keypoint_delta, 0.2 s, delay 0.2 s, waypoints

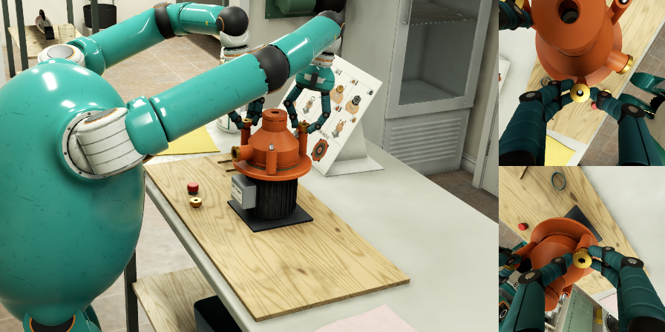R 151 580 1516, -17 98 -9, 96 15 -22, 21, tips 0 -20 145, 12 17 146, -12 18 147. L 11 581 1527, 16 98 -11, -68 3 -73, 20, tips 0 18 145, 12 -19 147, -12 -19 146. Base. Camera 813, 2 42 91, 100 -4 0

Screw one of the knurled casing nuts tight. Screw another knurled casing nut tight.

R501501501528506515473494486t500510497i500494499m500495498 L500500502501504530497498469t500492498i500509497m500508498 B500500500
